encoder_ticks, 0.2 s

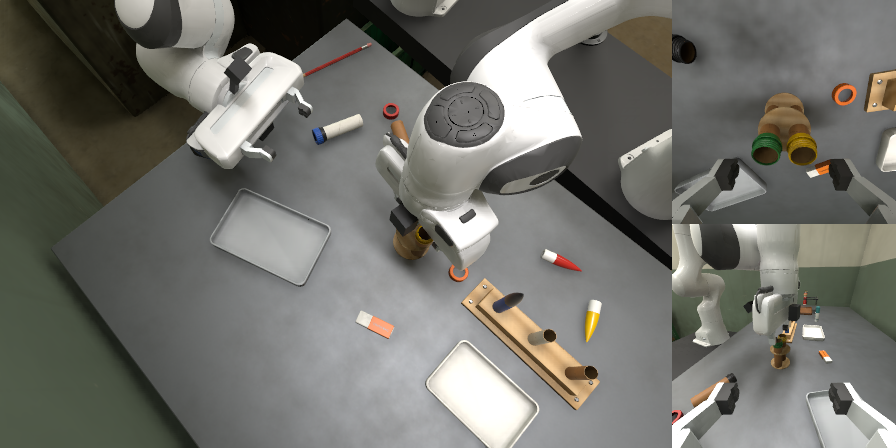R joints 1 33 4 101 81 96 45, 639 -100 1019, -26 96 0, 96 26 0, 80. L joints 9 9 16 124 -3 47 21, 564 131 964, 0 0 -100, 10 99 0, 80. Camera 797 242 1591, -19 -29 -94, -77 64 -4
2061,2429,2093,3196,2966,3141,2564,80,2148,2150,2229,3463,2012,2585,2285,80

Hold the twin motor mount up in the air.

2061,2429,2093,3196,2966,3141,2564,80,2149,2163,2227,3470,2007,2565,2288,80
